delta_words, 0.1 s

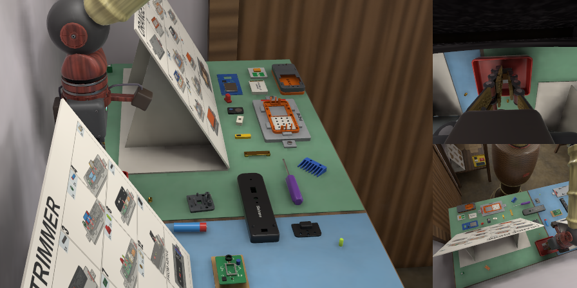R -175 587 785, 1 100 0, -11 0 99, 11. Base. Camera 1418, 1 53 85, 100 -2 0

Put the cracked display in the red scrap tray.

R right 0 tipaway 0 open 15 B500500500
